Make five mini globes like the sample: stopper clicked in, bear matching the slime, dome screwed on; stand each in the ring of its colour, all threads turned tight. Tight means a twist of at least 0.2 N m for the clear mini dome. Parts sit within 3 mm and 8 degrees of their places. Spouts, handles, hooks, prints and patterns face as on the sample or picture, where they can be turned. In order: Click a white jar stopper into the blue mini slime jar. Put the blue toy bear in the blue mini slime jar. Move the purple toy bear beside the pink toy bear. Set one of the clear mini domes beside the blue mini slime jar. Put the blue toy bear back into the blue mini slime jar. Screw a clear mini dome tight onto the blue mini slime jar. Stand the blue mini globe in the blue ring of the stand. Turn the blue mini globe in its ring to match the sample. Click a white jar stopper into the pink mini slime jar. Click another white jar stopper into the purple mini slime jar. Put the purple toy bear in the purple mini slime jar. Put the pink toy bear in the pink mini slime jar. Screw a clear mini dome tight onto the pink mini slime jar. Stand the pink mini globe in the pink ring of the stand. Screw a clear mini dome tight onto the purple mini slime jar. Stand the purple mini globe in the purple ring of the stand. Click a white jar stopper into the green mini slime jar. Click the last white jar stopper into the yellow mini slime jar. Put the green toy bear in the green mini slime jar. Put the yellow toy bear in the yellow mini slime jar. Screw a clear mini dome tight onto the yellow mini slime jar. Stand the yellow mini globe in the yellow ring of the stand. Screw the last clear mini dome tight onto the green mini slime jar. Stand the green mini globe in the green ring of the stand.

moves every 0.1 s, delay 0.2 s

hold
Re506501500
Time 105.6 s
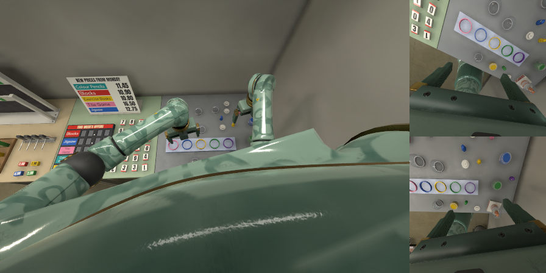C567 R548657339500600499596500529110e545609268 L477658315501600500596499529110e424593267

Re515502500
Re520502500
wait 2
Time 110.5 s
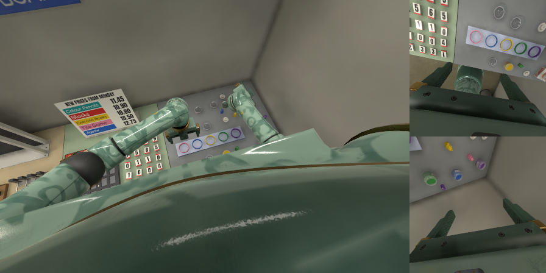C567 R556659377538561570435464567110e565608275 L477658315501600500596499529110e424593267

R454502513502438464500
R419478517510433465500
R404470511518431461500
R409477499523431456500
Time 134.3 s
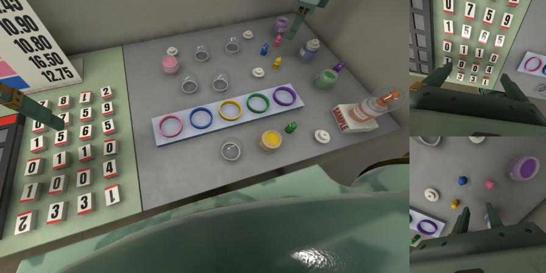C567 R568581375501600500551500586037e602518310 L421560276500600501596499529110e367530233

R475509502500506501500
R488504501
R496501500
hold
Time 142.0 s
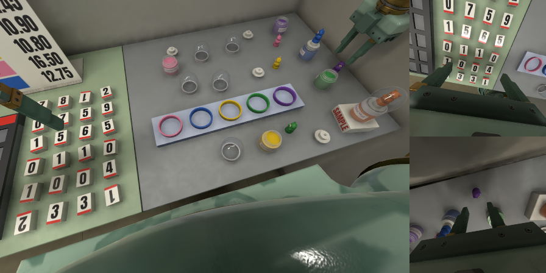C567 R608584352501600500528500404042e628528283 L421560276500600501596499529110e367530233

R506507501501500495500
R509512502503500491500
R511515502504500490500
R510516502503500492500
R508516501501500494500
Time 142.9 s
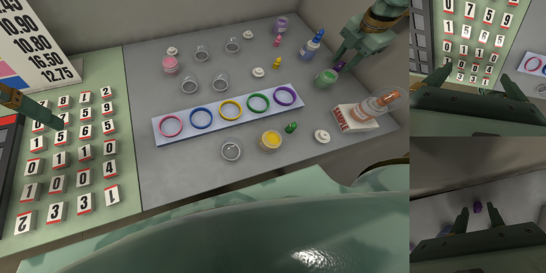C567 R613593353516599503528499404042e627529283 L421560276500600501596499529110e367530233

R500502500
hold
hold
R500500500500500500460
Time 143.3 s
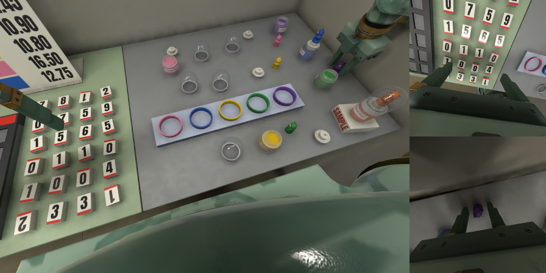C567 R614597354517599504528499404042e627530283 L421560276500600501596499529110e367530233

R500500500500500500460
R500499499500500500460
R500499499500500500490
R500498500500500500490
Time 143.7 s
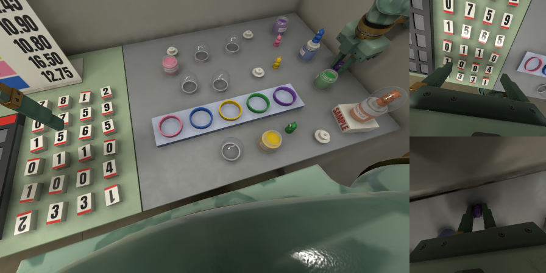C567 R614597354517599504528499404021e627530283 L421560276500600501596499529110e367530233

R500494500500500500490
R500487500
R500478499
R500471499
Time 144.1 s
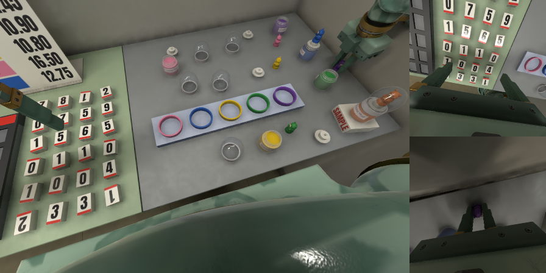C567 R614595354517599504528499404020e627530283 L421560276500600501596499529110e367530233

R500467499
R500466499
R497467501
R492470503
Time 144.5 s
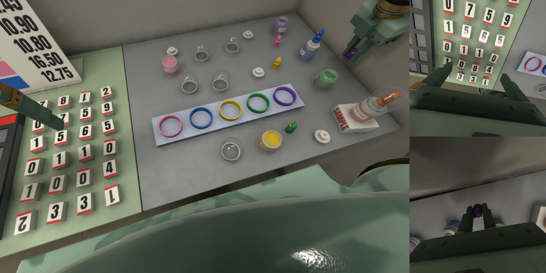C567 R614583354516599504528500404020e628529282 L421560276500600501596499529110e367530233

R481478508
R469487513
R460494517
R455497518
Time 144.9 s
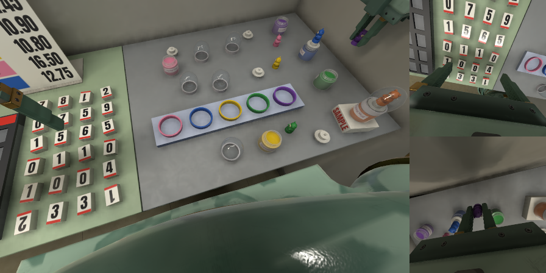C567 R610573355516599504528500404020e626525285 L421560276500600501596499529110e367530233

R453498519
R453499519
R453499519
R453498519
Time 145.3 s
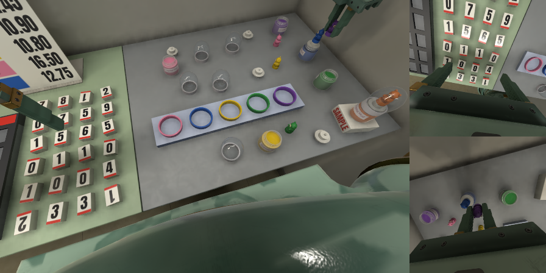C567 R592571363517598504528499404020e617519297 L421560276500600501596499529110e367530233

R453498519
R455499519
R462505516
R472511511
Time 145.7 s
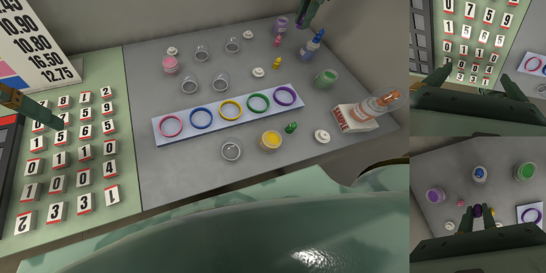C567 R570571372517599504528499404020e603515308 L421560276500600501596499529110e367530233

R485519506
R495525502
R500528500
R501529500
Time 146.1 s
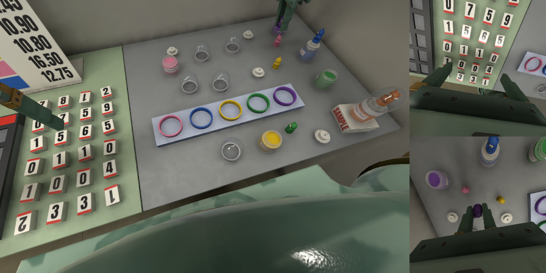C567 R560577377517598504528499404020e592516315 L421560276500600501596499529110e367530233

R500528500
R500527500
R500521499
R500514499
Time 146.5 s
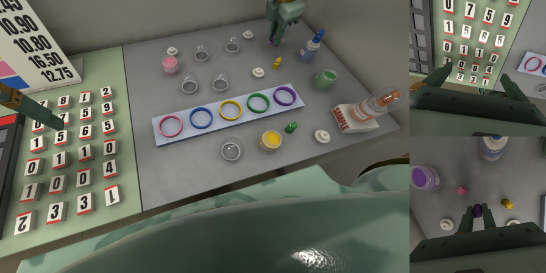C567 R560589377517599504528499404020e592521316 L421560276500600501596499529110e367530233

R501506500
R500502500
R500500499
hold
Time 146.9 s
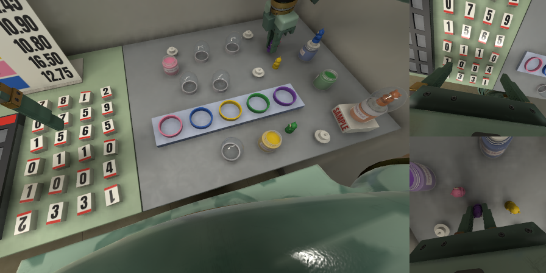C567 R560595377517599504528499404020e592525317 L421560276500600501596499529110e367530233

hold
R500501500
R500503499
R500504499
R501503499
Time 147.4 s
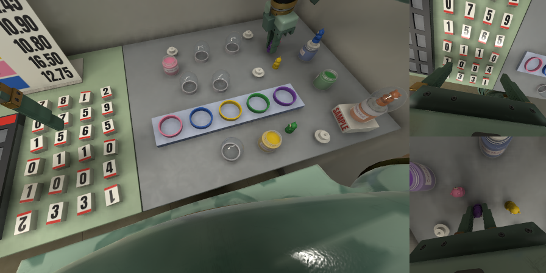C567 R560595377517599504528500404020e592525317 L421560276500600501596499529110e367530233

R501503500
R500504500
R500505500
R500499500
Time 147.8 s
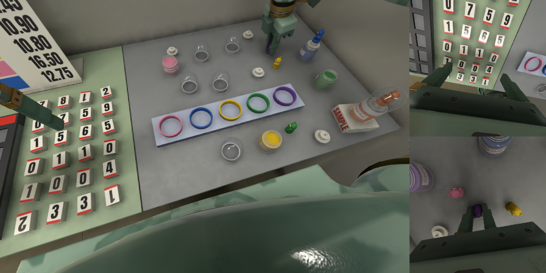C567 R560597377517599504528499404020e592526317 L421560276500600501596499529110e367530233

hold
hold
hold
R500500499
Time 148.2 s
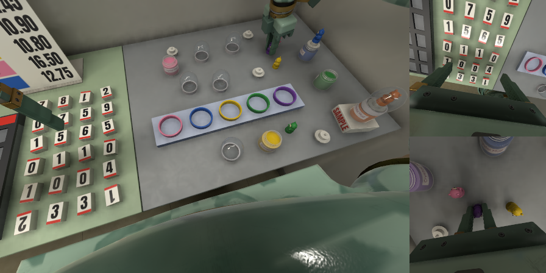C567 R560597377517599504528499404020e592526317 L421560276501600501596499529110e367530233

R500500499
R500499499500500500518
hold
hold
hold
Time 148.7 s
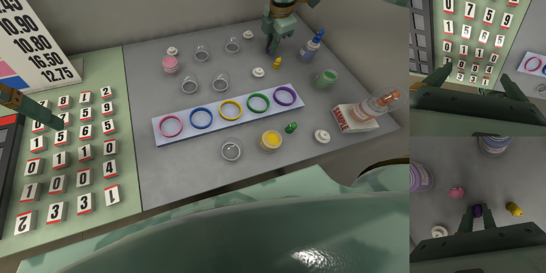C567 R560597377517599504528499404032e592526317 L421560276500600501596499529110e367530233

R499499500
R499495499500500501500
R498488499
R498479499500499502500
R497473499499499503500
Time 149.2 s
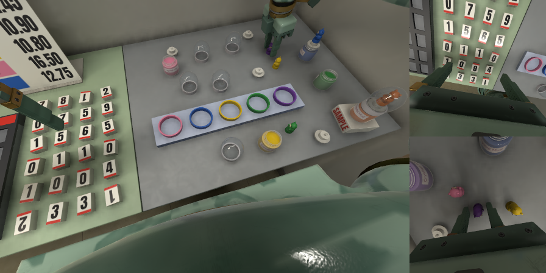C567 R560596376516599504528499404038e592525317 L421560276501600501596499529110e367530233

R499474499498500506500
R501480500497500509500
R503492500496500510500
R502501500497500509500
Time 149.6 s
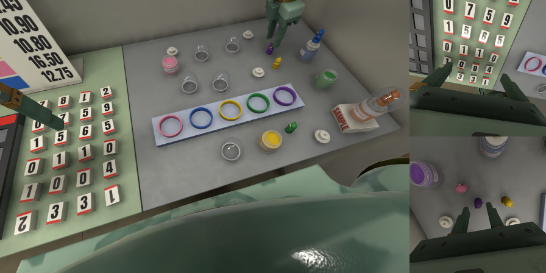C567 R559588376513599504529500404038e593522316 L421560276500600501596499529110e367530233

R501503500
hold
hold
R498497500500496500539
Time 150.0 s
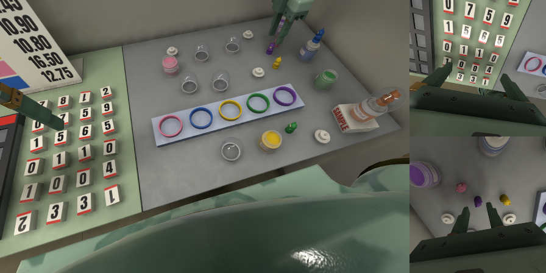C567 R560586377500600499529499404038e596523314 L421560276500600501596499529110e367530233

R494493500500490500500
R488488501500479500500
R482485501500468500500
R478485501500460500500
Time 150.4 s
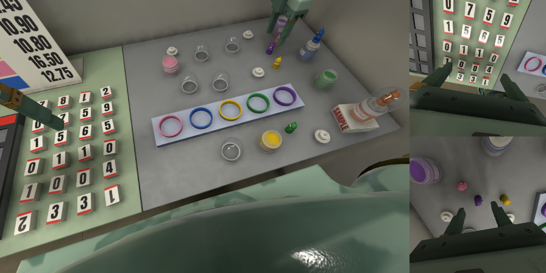C567 R558584377500600499535499406074e595523315 L421560276500600501596499529110e367530233

R475485502501457500500
R475487503501455501500
R475490502500454500500
R474494502500454500500
